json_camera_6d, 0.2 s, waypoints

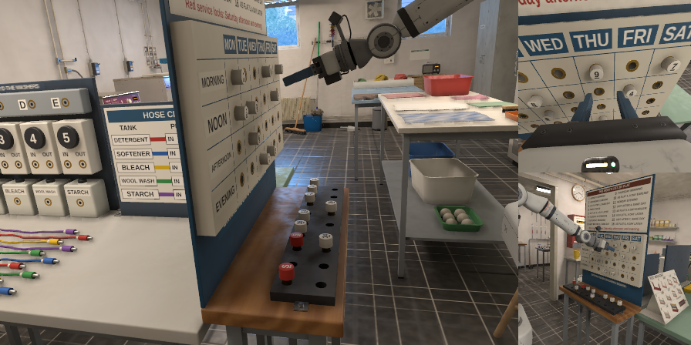R 78 -226 907, -87 29 40, 30 -32 90, 44. Camera 1249, -7 -96 -28
{"arm": {"position": [0.078, -0.226, 0.907], "rotation": [-0.382, -0.905, -0.189, 0.304, -0.316, 0.899], "gripper": 0.044}}

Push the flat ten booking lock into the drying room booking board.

{"arm": {"position": [0.094, -0.199, 0.925], "rotation": [-0.534, -0.835, -0.136, 0.315, -0.346, 0.884], "gripper": 0.044}}
